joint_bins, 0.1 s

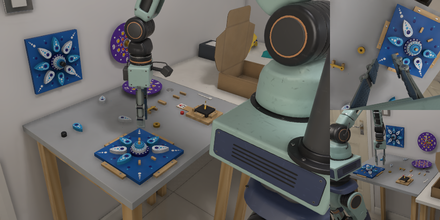R joints 10 43 14 116 -24 24 -16, 457 17 76, -1 0 -100, -64 77 0, 40. Torso joints 428. Camera -173 578 562, 60 -64 -48, -72 -70 2

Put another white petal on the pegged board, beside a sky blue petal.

128 134 127 114 131 135 130 75 128
